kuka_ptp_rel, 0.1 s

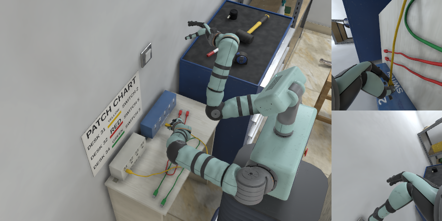R joints 80 -16 37 124 -3 -108 88, 537 -268 1363, 93 31 -21, 32 -95 3, 81, tips 13 -10 103, 18 89 104, 3 90 105. L joints 87 11 -110 70 10 -28 55, 554 -125 854, 73 -1 -68, 1 100 0, 4, tips 13 -27 104, 13 -50 105, 6 -37 54. Torso joints 287. Camera 8 892 2310, 32 -57 -76, -88 -48 -1

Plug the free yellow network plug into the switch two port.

L: PTP_REL {A1 -0.20, A2 0.00, A3 0.06, A4 -0.21, A5 -0.23, A6 0.17, A7 -0.06}
L: GRIP(0.0)
